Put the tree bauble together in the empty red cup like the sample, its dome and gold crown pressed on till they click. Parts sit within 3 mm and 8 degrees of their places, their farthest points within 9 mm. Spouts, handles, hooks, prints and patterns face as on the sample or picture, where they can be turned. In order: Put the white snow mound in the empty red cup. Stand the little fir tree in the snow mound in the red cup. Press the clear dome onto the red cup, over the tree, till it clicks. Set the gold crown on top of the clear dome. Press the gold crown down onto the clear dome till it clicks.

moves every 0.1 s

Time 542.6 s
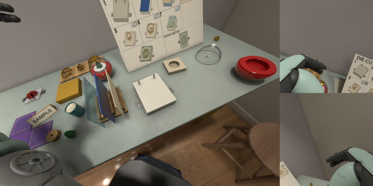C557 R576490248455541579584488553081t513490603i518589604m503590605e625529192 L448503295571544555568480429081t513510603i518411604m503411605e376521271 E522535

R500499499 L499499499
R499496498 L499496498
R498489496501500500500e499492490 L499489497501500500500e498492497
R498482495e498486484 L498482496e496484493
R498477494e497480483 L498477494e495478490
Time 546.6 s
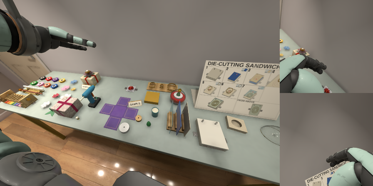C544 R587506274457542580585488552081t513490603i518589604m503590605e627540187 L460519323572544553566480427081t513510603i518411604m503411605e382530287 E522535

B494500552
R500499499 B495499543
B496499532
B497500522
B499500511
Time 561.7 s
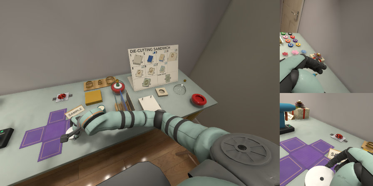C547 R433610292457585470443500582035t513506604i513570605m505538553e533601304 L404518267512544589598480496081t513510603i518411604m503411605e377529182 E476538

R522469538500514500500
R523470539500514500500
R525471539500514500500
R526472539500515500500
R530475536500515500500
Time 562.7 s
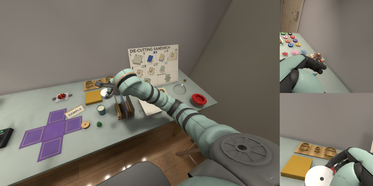C547 R468586331447585496492500600035t513506604i513570605m505538553e553593314 L404518267513544589598480496081t513510603i518411604m503411605e376529182 E476538

R551496518500515500500
R552498516500515499500
R553500514500514499500
R553502513500514500500
R553504511500514500500
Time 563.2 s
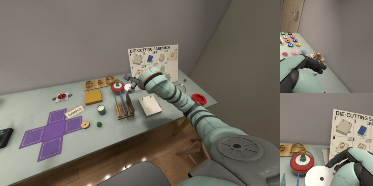C547 R496585341448585510519500598035t513506604i513570605m505538553e574593311 L404518267513544589598480496081t513510603i518411604m503411605e376529182 E476538

R554505509500515499500e540500483
R553506507500515499500e537502479
R553507507500514499500e533507474
R553509506499514499500e531508470
R553510505499515500500e531505469
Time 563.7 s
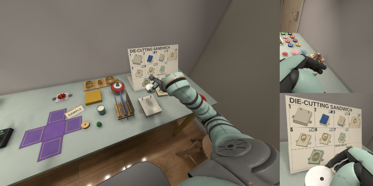C547 R525589345453585523545501590035t513506604i513570605m505538553e594596298 L404518267513544589598480496081t513510603i518411604m503411605e376529182 E476538

R553509504500515500500e530503468
R553510504500514499500e527503467
R553510504500514499500e523503466
R553510504500515499500e519503466
R553510504500515499500e515503467
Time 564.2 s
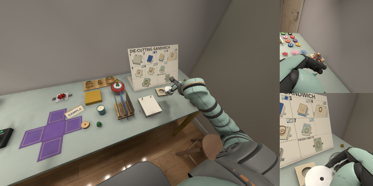C547 R554595348460585535567501574035t513506604i513570605m505538553e608597279 L404518267513544589598480496081t513510603i518411604m503411605e376529182 E476538

R553510504500515499500e512503470
R553510504500514500500
R553510504500514500500
R553509504500515499500
R552510504500515499500
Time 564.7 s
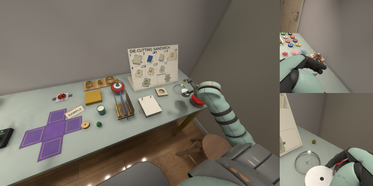C547 R584601351471585543584501554035t513506604i513570605m505538553e613598264 L404518267512544589598480496081t513510603i518411604m503411605e376529182 E476538

R552511504501515500500
R552511504501514500500
R546511503500513499500e503498491
R539511503500511499500e503498495
R528511502500509499500e500501497
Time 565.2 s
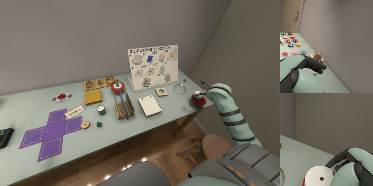C547 R610607354482585549595501532035t513506604i513570605m505538553e615598258 L404518267512544589598480496081t513510603i518411604m503411605e376529182 E476538

R516511501500506499500
R507506500500503500500
hold
R500499499
hold
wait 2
